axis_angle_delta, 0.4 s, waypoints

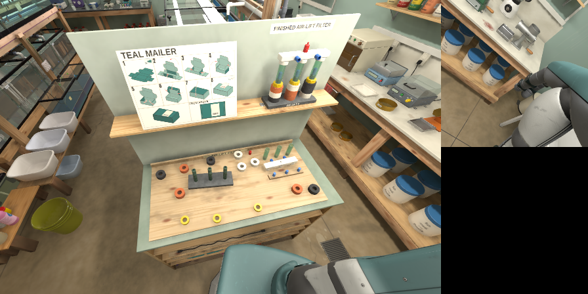R 300 -575 1309, 0 0 -100, 36 -93 0, 96, tips 15 -12 123, 21 106 124, 4 106 125. Base. Head 14 49. Camera 15 191 1808, 63 15 -76, 23 -97 0

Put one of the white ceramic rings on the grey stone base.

position: 3.0 7.5 -3.0; rotation: -0.19 0.21 0.96 9.7; gripper: 7.1; thumb: 0.0 1.5 0.1; index: 0.0 -1.4 0.1; middle: 0.0 -1.4 0.0
base: 0.0 0.0 0.0
